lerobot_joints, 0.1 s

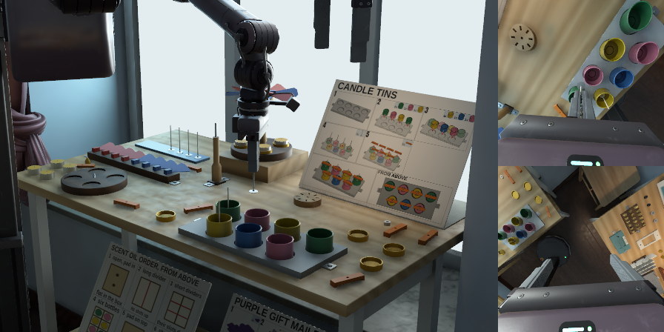R joints 0 138 -4 101 -74 46 106, 393 -474 494, 0 0 -100, 0 -100 0, 110. L joints 83 20 -109 90 -69 -7 -51, 450 62 146, 0 0 -100, -51 -86 0, 2. Torso joints 896. Base. Camera -74 -1450 665, 31 90 -31, 95 -32 0
{"right_j1.pos": 0.0, "right_j2.pos": 137.5, "right_j3.pos": -4.3, "right_j4.pos": 101.0, "right_j5.pos": -74.0, "right_j6.pos": 45.6, "right_j7.pos": 105.9, "right_grip.pos": 100, "left_j1.pos": 83.2, "left_j2.pos": 20.4, "left_j3.pos": -109.1, "left_j4.pos": 90.5, "left_j5.pos": -68.5, "left_j6.pos": -6.8, "left_j7.pos": -51.0, "left_grip.pos": 2, "t1.pos": 896.5, "forward.pos": 0.0, "left.pos": 0.0, "turn_left.pos": 0.0}

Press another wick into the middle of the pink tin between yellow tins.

{"right_j1.pos": 0.1, "right_j2.pos": 137.6, "right_j3.pos": -4.1, "right_j4.pos": 101.2, "right_j5.pos": -74.1, "right_j6.pos": 45.7, "right_j7.pos": 106.2, "right_grip.pos": 100, "left_j1.pos": 80.8, "left_j2.pos": 16.8, "left_j3.pos": -108.5, "left_j4.pos": 87.5, "left_j5.pos": -68.2, "left_j6.pos": -8.5, "left_j7.pos": -45.3, "left_grip.pos": 0, "t1.pos": 896.5, "forward.pos": 0.0, "left.pos": 0.1, "turn_left.pos": 0.0}
